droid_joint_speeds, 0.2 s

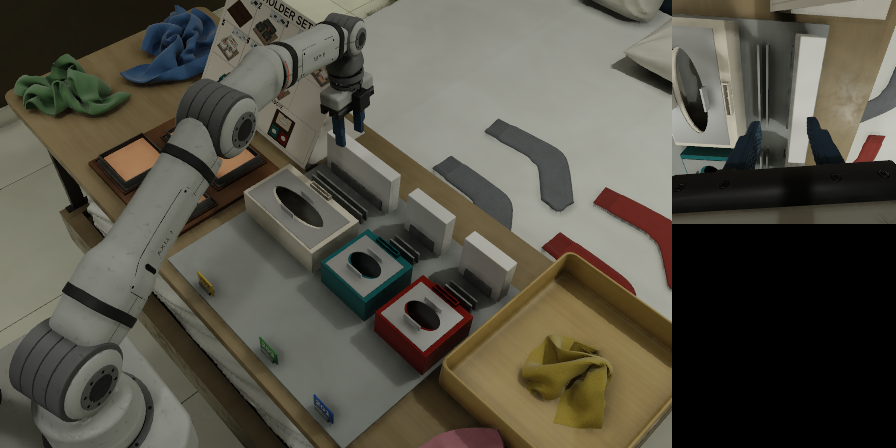R joints -18 61 46 -6 76 -79, 753 205 177, -1 -12 -99, 99 16 -3, 48. Torso joints 537. Camera 32 -579 1145, 43 49 -76, 76 -66 0

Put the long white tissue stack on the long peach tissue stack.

[0.17, 0.20, -0.33, 0.31, -0.03, 0.19, 0.56, 0.000]
